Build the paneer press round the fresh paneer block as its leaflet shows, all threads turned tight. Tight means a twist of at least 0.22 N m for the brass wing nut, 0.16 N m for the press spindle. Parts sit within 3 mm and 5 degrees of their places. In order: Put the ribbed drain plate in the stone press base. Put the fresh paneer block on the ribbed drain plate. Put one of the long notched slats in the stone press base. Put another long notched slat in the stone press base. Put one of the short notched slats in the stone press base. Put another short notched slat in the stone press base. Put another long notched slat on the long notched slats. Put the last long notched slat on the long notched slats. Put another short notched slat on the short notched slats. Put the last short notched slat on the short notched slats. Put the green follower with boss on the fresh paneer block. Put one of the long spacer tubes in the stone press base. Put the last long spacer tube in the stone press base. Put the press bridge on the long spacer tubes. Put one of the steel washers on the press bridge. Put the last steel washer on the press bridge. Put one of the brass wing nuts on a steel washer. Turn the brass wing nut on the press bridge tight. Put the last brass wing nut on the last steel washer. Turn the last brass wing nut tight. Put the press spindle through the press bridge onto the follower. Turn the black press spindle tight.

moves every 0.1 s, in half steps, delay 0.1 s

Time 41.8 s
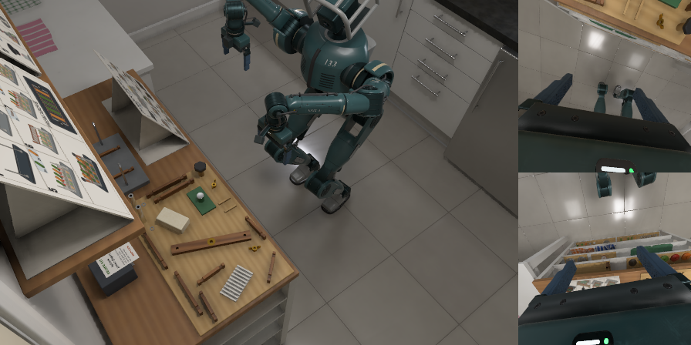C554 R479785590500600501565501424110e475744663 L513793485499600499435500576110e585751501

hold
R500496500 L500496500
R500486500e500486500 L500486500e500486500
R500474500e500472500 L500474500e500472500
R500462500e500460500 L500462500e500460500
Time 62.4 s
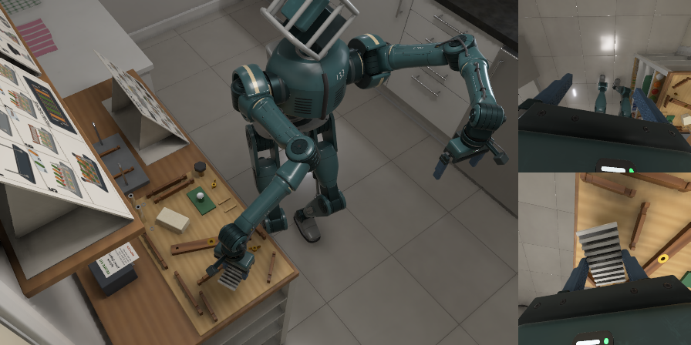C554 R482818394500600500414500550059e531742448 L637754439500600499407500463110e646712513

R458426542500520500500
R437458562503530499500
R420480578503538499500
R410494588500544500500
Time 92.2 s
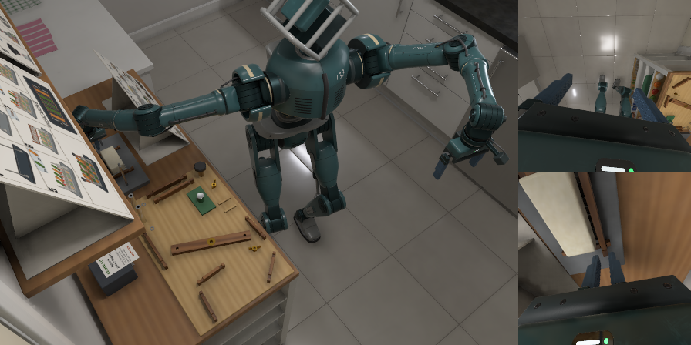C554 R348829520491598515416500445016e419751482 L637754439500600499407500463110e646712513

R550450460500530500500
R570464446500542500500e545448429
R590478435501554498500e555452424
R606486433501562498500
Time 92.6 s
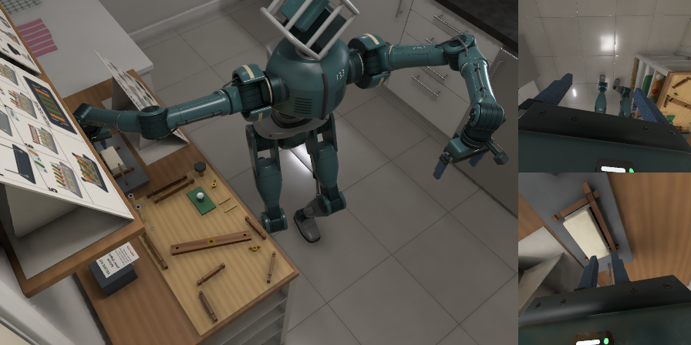C554 R361821510495598517404500471024e428741469 L637754439500600499407500463110e646711513

R614494435499566497500
R618496443498568499500
R623502455498568499500
R627506464501568498500
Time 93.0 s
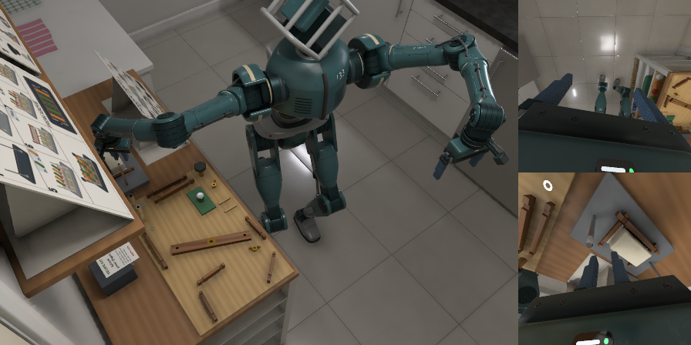C554 R386820498503598517402500518024e443732455 L637754439500600499407500463110e646711513

R626518478501568498500
R622530487501564498500
R619544497499560497500
R613552503498554499500e524502487
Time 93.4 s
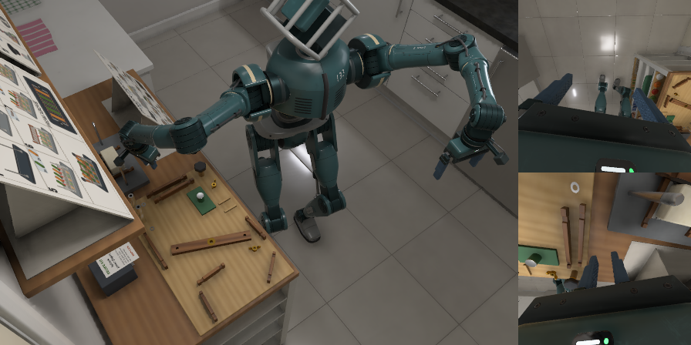C554 R411825495511598514420500560024e454729448 L637754439500600499407500463110e646711513

R601554507500548500500e514502492
R586548508501540498500e500502500
R564534506501528498500e496500502
R541520506500518500500
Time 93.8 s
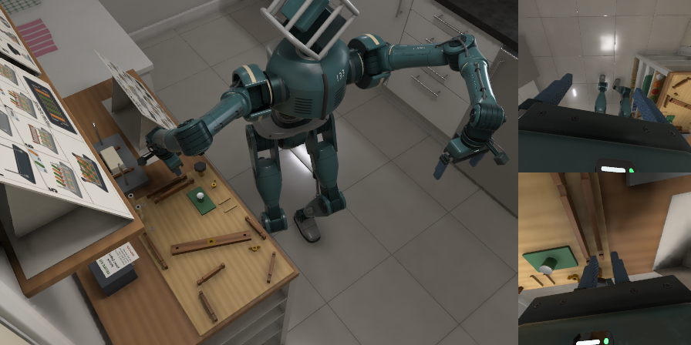C554 R429835496515598511441500581024e456729448 L637754439500600499407500464110e646711513

R520510502
hold
hold
hold
hold
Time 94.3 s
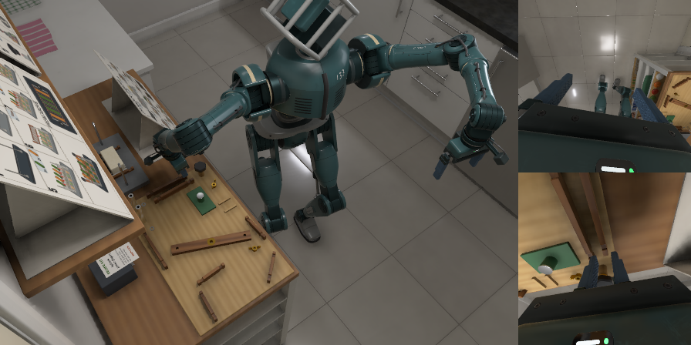C554 R432836496515598510443500582024e455729448 L637754439500600499407500463110e646712513

R499510502
R499520502
R500530500
R498532499
R498524499
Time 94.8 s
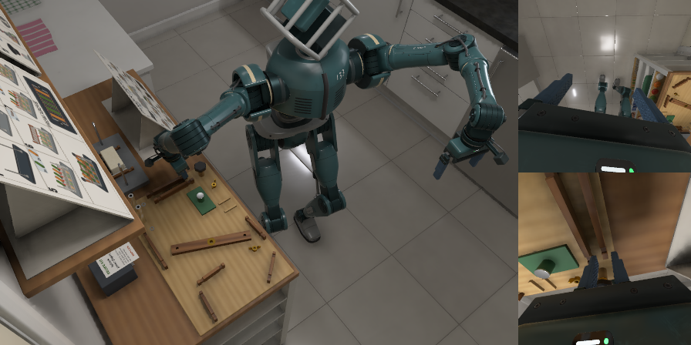C554 R431841496515598510444500583024e452732449 L637754439500600499407500463110e646712513

R500512500
R500504500
hold
hold
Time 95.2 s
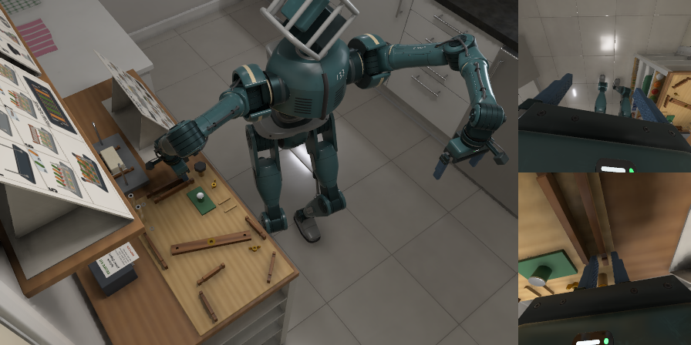C554 R431844496515598510443500582024e451733449 L637754439500600499407500463110e646712513

R500500500500500500476
hold
hold
hold
hold
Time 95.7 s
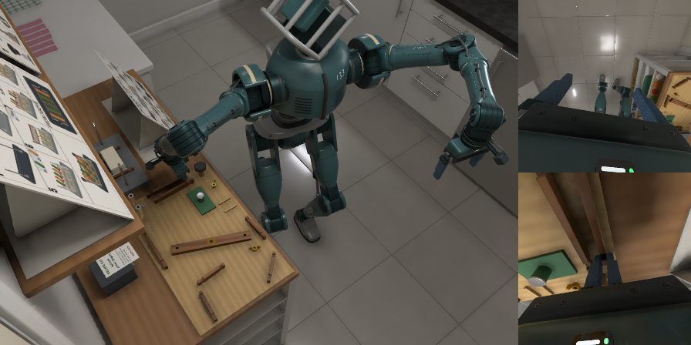C554 R431844496515598510443500582009e451733449 L637754439500600499407500463110e646712513

hold
R500494500
R498486499500502500500
R493468496500506500500
R488448493500510500500
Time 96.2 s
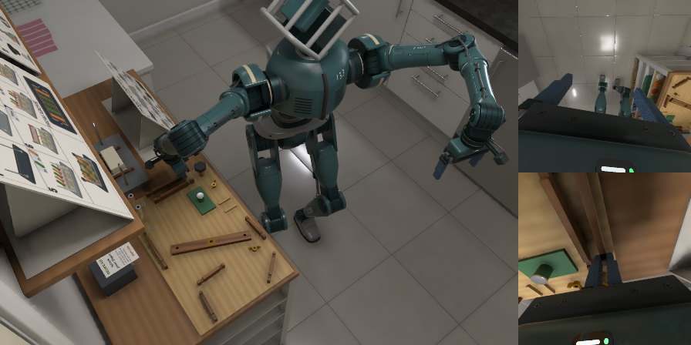C554 R431840496515598510445500583009e453731449 L637754439500600499407500463110e646712513

R479424488500518500500
R471406482500524500500
R461392479498530499500
R458388477498534499500
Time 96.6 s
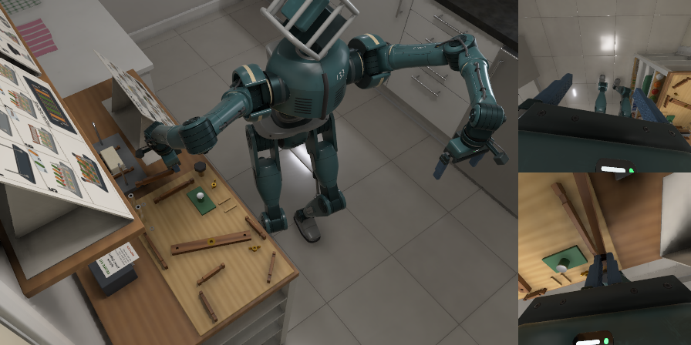C554 R425822493516598507459500591009e462725447 L637754439500600499407500463110e646712513

R453388477501538498500
R450394479501542498500
R438412483500554500500
R427436489500566500500
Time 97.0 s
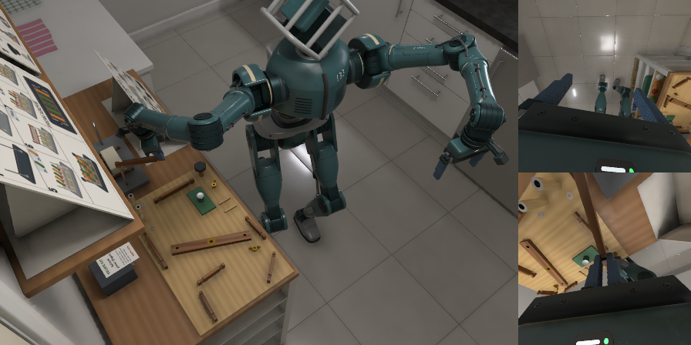C554 R414800488518598502489500599009e464722447 L637754439500600499407500463110e646712513

R416470501500578500500
R409502511500582500500
R414536523499578502500
R425562532499570502500
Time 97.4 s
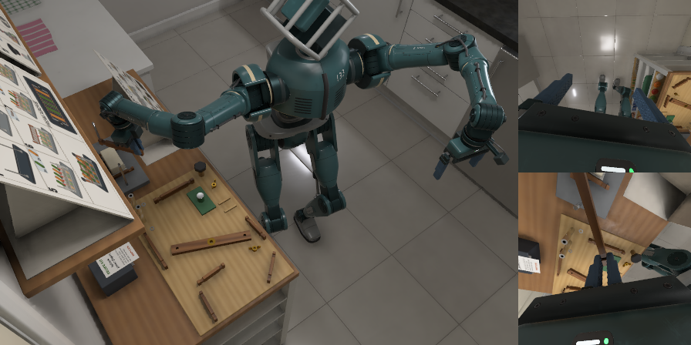C554 R397799490517598493544499590009e448728453 L637754439500600499407500463110e646712513

R440588538499560502500
R448602539499552502500
R457600537501544503500
R464586532502536501500
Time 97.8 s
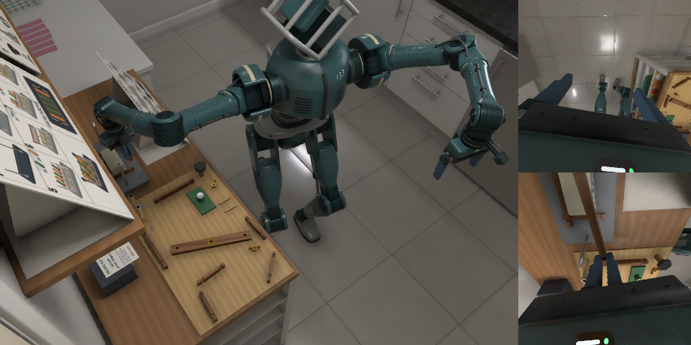C554 R386818498513598487575499567009e434737462 L637754439500600499407500463110e646712513

R476562525502524501500
R484540516499516502500
R493518508
hold
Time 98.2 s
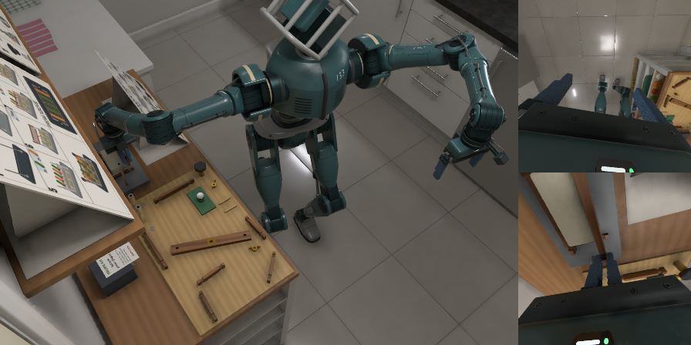C554 R382827502511598485583499556009e429741467 L637754439500600499407500463110e646712513

R500500500502500501500
hold
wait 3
R500502500
R500506500
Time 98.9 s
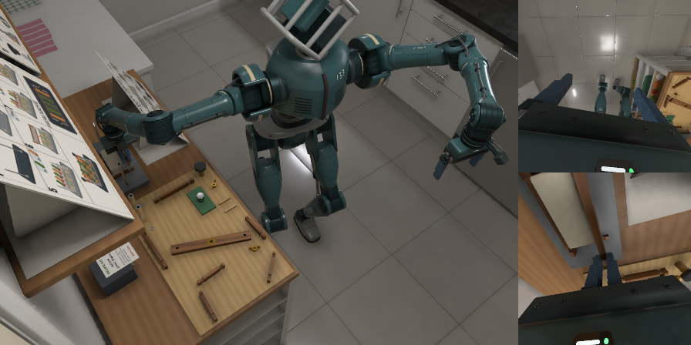C554 R382827502511598486583499556009e429741466 L637754439500600499407500463110e646712513

R500516500
R500528500
R500536500
R500540500
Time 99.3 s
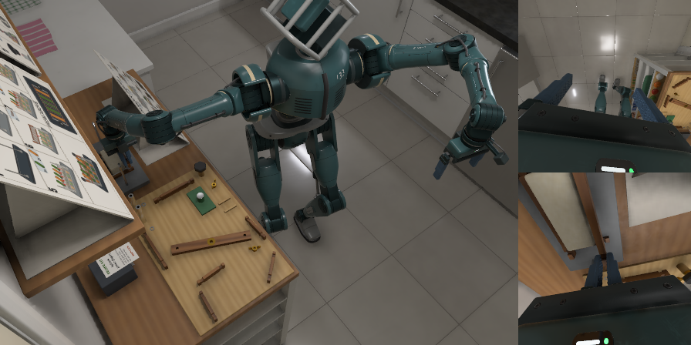C554 R382831502511598486583499556009e428742468 L637754439500600499407500463110e646712513

R500532500
R500524500
R500518500
R500516500
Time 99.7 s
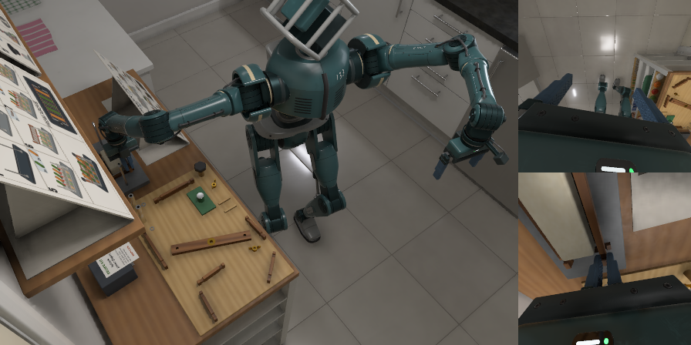C554 R382838501511598486583499556009e426744470 L637754439500600499407500463110e646712513

R500512500
R500508500
hold
hold
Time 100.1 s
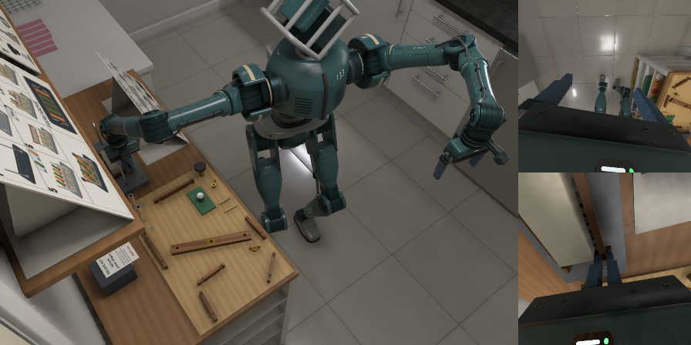C554 R382840501511598486583499556009e426744470 L637754439500600499407500463110e646712513

hold
R500502500500500500510
R500502500500500500507
hold
hold
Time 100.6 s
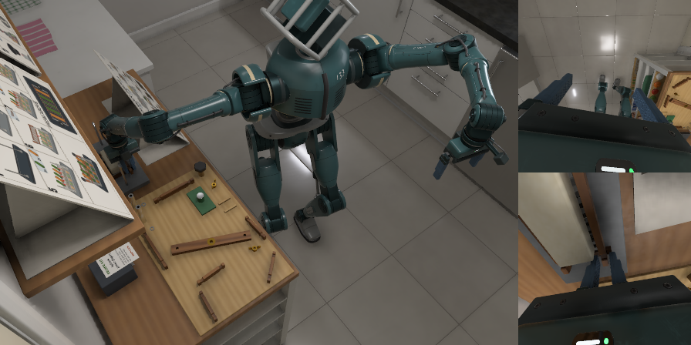C554 R382840501511598486583499556016e426744470 L637754439500600499407500463110e646712513

hold
hold
R500490500
R500474500
R500448500
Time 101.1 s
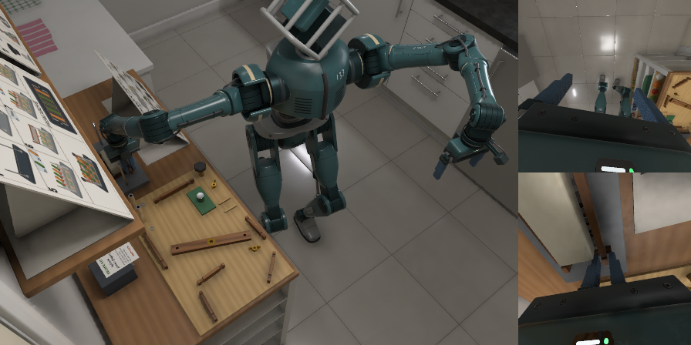C554 R382838501511598486583499556016e426744470 L637754439500600499407500463110e646712513

R500424500
R500398500
R501384498500500500540
R508388486500496500540
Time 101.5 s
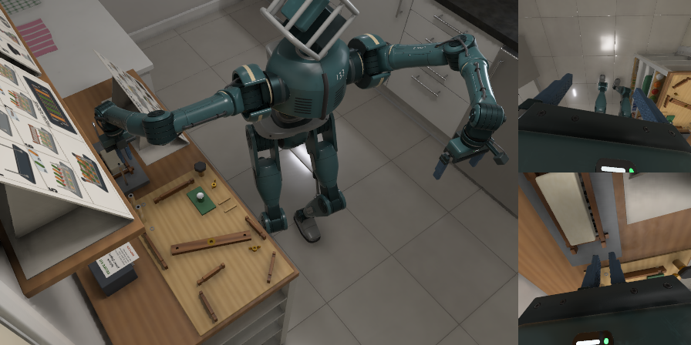C554 R382818501510598486583499556018e432739464 L637754439500600499407500463110e646712513

R519404469500490500540
R536432444503480499540
R548458424503472499540
R560482405502466501540e584478441
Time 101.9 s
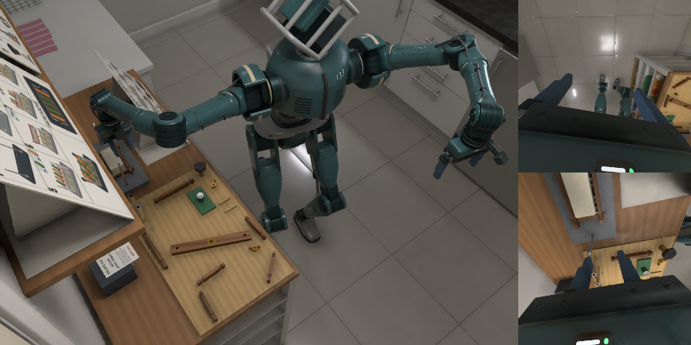C554 R389803491511599489575499566054e443732455 L637754439500600499407500463110e646712513

R566494395502464504540
R572500389503462502540
R572500389503462502538
R569500390501462503500
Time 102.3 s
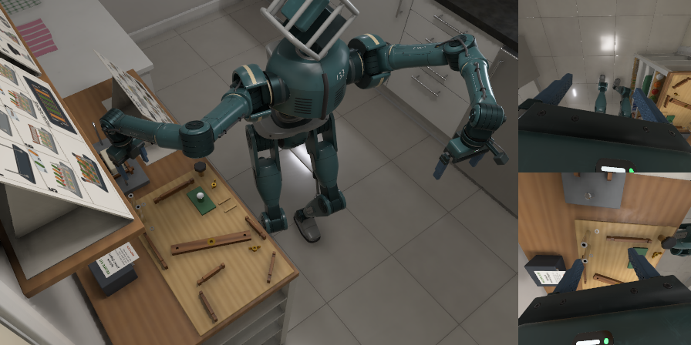C554 R403802469511599494554499584090e464729444 L637754439500600499407500463110e646712513

R569500390501462503500
R570500388501462503500
R570500388502462504500
R568500387502462504500
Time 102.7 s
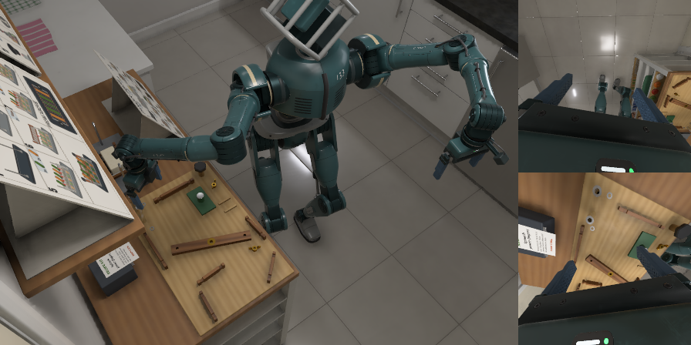C554 R418802446510599498529499596110e485729439 L637754439500600499407500463110e646712513

R568498387500462504500
R567498389498462503500
R567500389498460503500
R568502387500462504500
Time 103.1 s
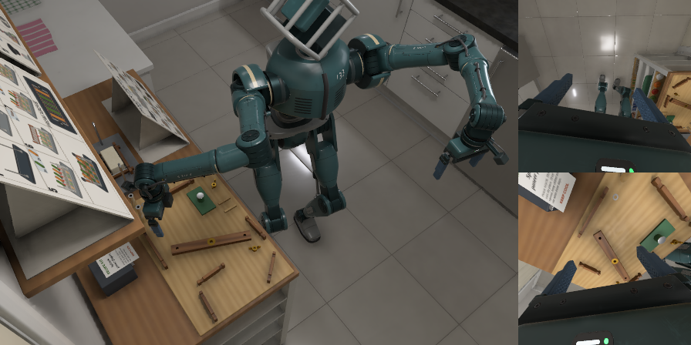C554 R432802422507600501502499600110e500731439 L637754439500600499407500463110e646712513

R567506389500462504500
R566520395499464502500
R559538402499466502500
R554562411498470503500
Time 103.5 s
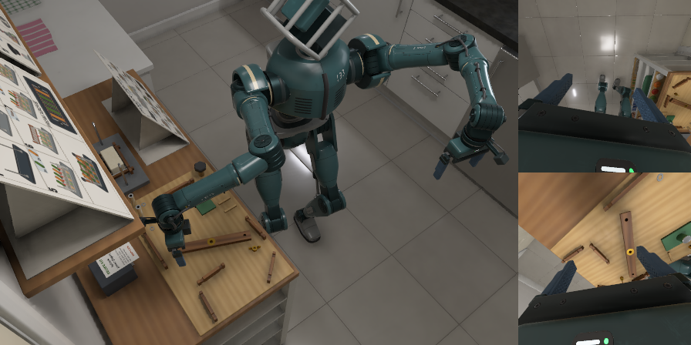C554 R445806400504600503476498597110e506737439 L637754439500600499407500463110e646712513

R550580418498474503500
R545594422496476502500
R542598427496476502500
R536592436496478502500
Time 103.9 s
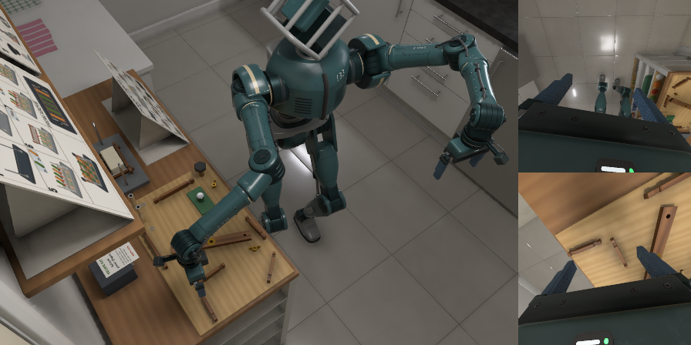C554 R455824384501600502458498591110e504751437 L637754439500600499407500463110e646712513

R532578442497482501500
R520556459497486501500
R511536474497492501500
R503516488497496501500
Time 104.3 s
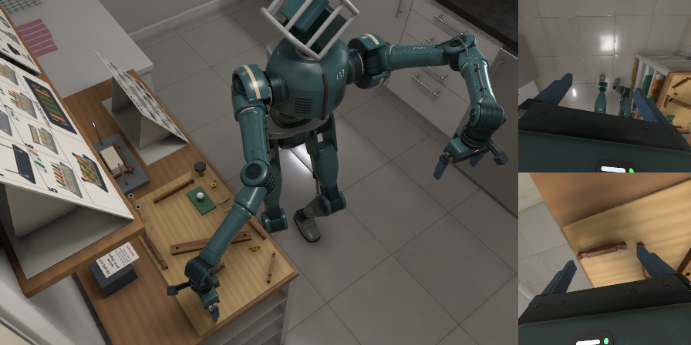C554 R461837375500600501448499586110e499761436 L637754439500600499407500463110e646712513

hold
R498500499
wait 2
R498510499
R498522499
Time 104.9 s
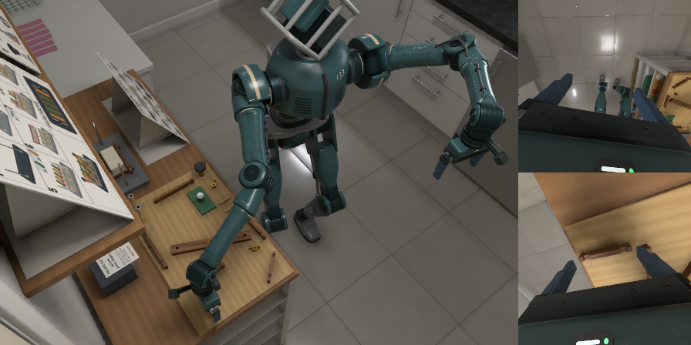C554 R461838375500600501448499585110e498762436 L637754439500600499407500463110e646712513

R498534499
R500538500
R502530501
R500518500
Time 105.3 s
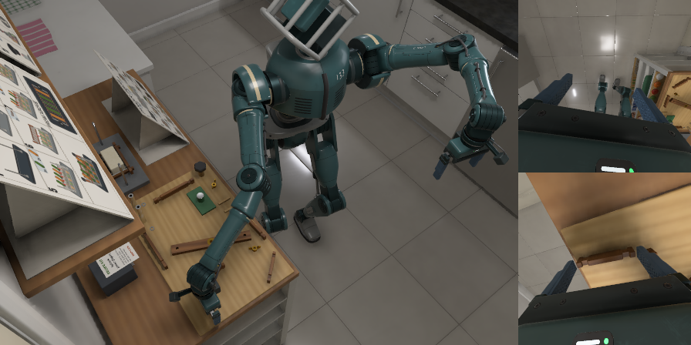C554 R461845375500600501448499585110e496766436 L637754439500600499407500464110e646712513

hold
hold
hold
R500500500500500500460
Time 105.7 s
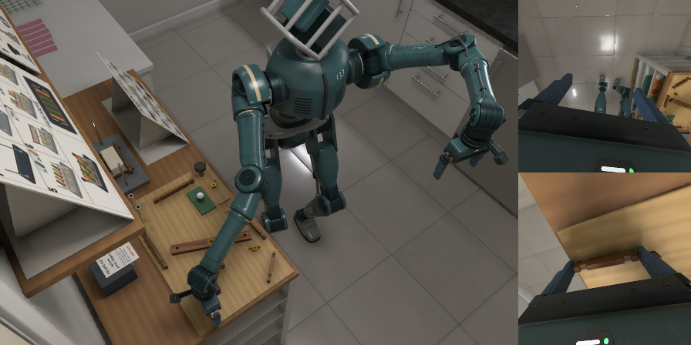C554 R461846375500600501448499585110e495767436 L637754439500600499407500463110e646712513

R500500500500500500460
R500500500500500500460
R500500500500500500490
R500500500500500500490
R500500500500500500490
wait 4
R500494500
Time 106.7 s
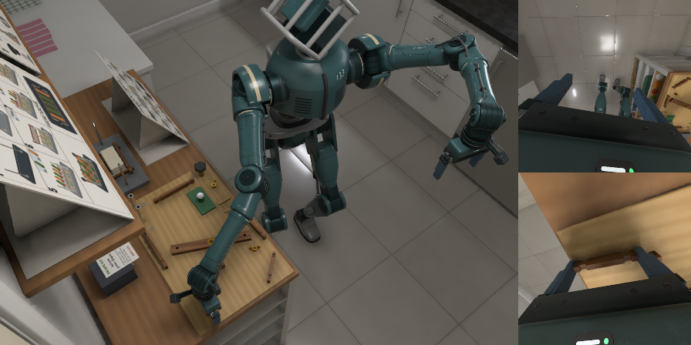C554 R461846375500600501448499585103e495767436 L637754439500600499407500463110e646712513

R500484500
R500464500
R500442500
R502414501
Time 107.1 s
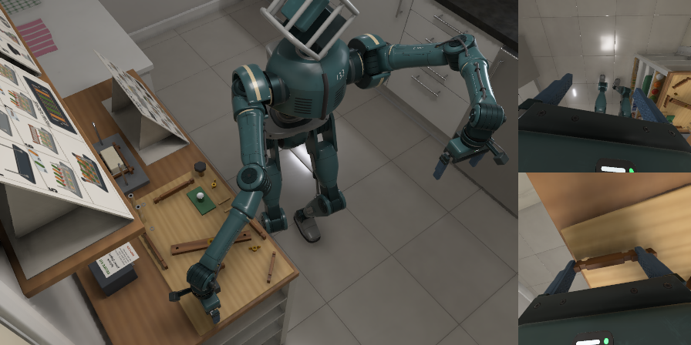C554 R461839375500600501448500585103e498762436 L637754439500600499407500463110e646712513

R502392501
R498382503
R495386509502498501500
R484402523502492501500
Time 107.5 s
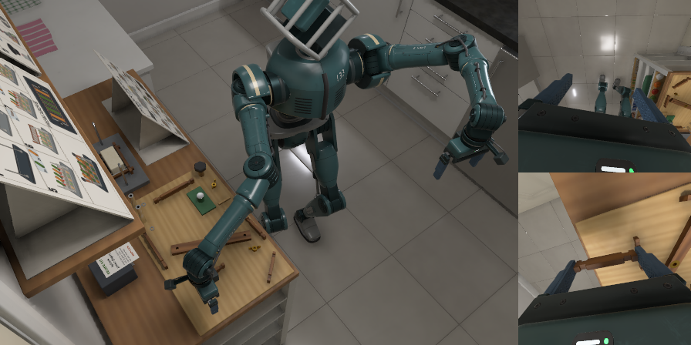C554 R460816375500600500447500585103e502749436 L637754439500600499407500463110e646712513

R472424539502486501500e510442506
R451454562501480498500
R438476579501474498500
R430492593502468501500
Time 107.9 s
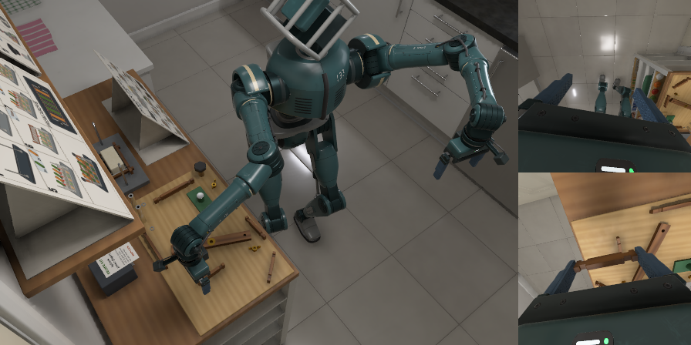C554 R451805387501600501436500577103e505738438 L637754439500600499407500463110e646712513

R428498597502466501500
R424500599502466501500
R423500601502466501500
R423500601500466500500
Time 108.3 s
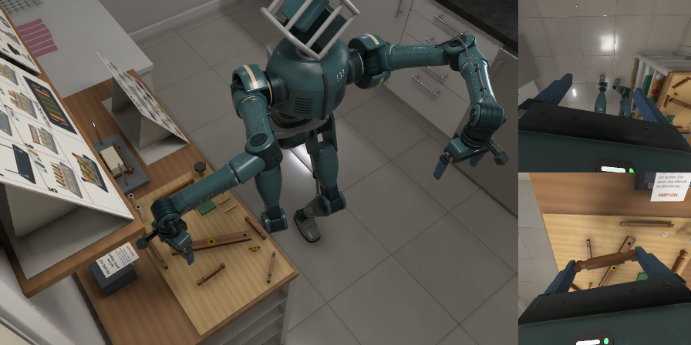C554 R436804407501600501419500559103e502732439 L637754439500600499407500463110e646712513

R423500601500466500500
R424500599502466501500
R426500600502466501500
R424500599500466500500
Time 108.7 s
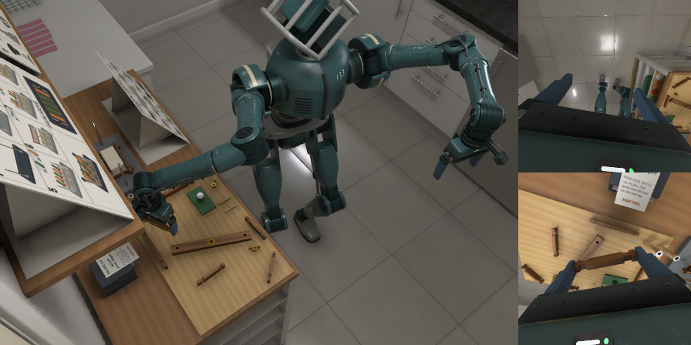C554 R420804428501600501407500538103e491727440 L637754439500600499407500463110e646712513

R424500599500466500500
R424500599502464501500
R424500599502464501500
R424500599500466500500
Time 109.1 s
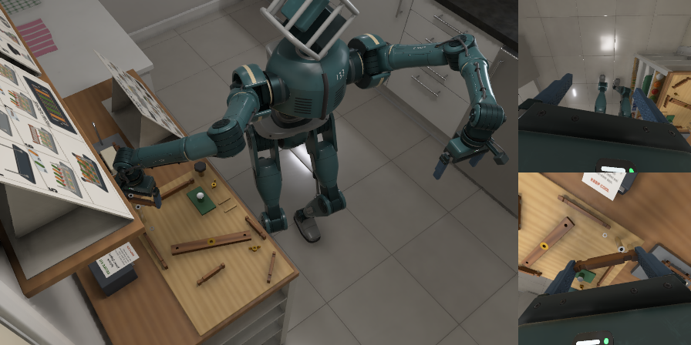C554 R404804449501600501401501514103e474723443 L637754439500600499407500463110e646712513

R424500599500466500500
R424500599500466500500
R425500597500466500500
R433500588502470501500
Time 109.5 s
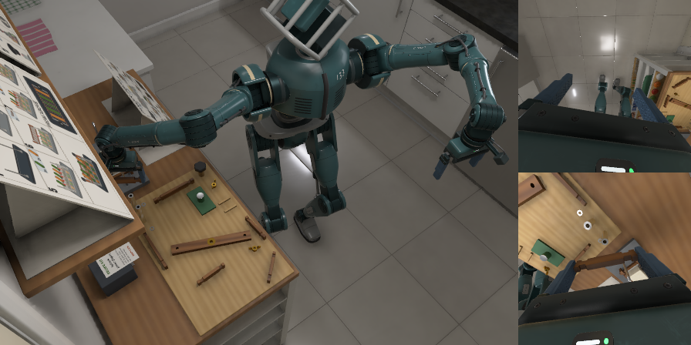C554 R388804469502600500401502489103e455722451 L637754439500600499407500463110e646712513

R443500575501474503500
R458500554501482503500
R472500535500488500500
R488500516
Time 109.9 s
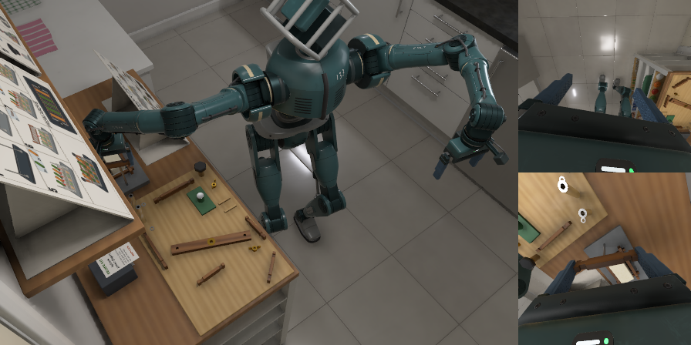C554 R379804481501600500403501475103e445723458 L637754439500600499407500463110e646712513

hold
hold
hold
hold
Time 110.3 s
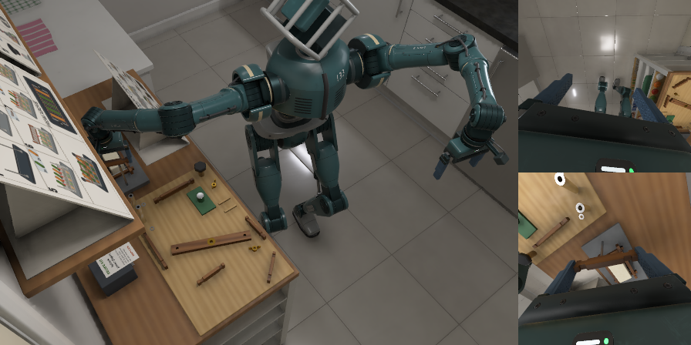C554 R379804482501600500403501474103e445723458 L637754439500600499407500463110e646712513

hold
B494500504
B483501510
B471501518
B459501525
B449501532
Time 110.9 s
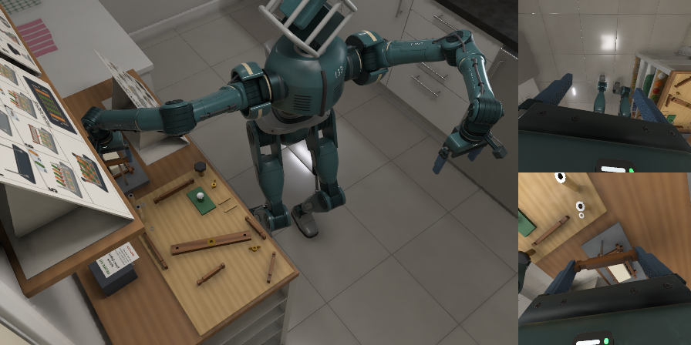C554 R378804484501600501404501471103e445723464 L638754450500600499408500460110e644712528

B441501536
B436500540
B433500542
B432500543
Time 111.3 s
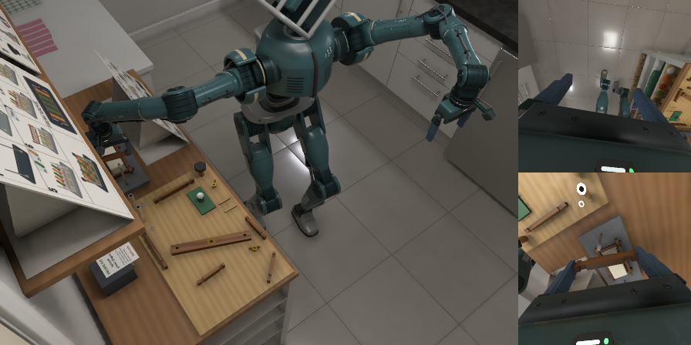C554 R377804490501600501408501461103e445723478 L639754485500600499413500451110e635712564

B433500542
B437500540
R499500499 B443501536
B450501531
